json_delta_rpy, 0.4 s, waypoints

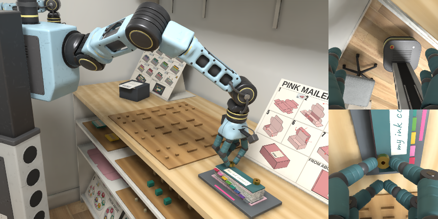R 99 -686 69, 5 7 -100, -77 63 1, 14, tips 19 -15 131, 19 15 131, -19 7 129, -19 -7 129. L 416 222 237, 0 0 -100, 0 -100 0, 112, tips 19 66 131, 19 -66 131, -19 -66 131, -19 66 131. Base. Camera -737 -813 538, 86 35 -36, 39 -92 4

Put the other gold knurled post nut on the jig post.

{"right": {"position": {"x": -0.1, "y": 0.0, "z": -0.9}, "rotation": {"roll": 0.1, "pitch": 0.0, "yaw": 0.1}, "grip": 0.25, "thumb": {"thumb_x": -0.5, "thumb_y": -7.9, "thumb_z": 0.3}, "index": {"index_x": 0.0, "index_y": 7.6, "index_z": 0.3}, "middle": {"middle_x": 0.0, "middle_y": 11.4, "middle_z": 1.4}, "ring": {"ring_x": 0.0, "ring_y": -12.3, "ring_z": 1.4}}, "left": {"position": {"x": -0.1, "y": -0.1, "z": 0.0}}, "base": {"forward": -0.3, "left": 0.0, "turn_left": 0.0}}
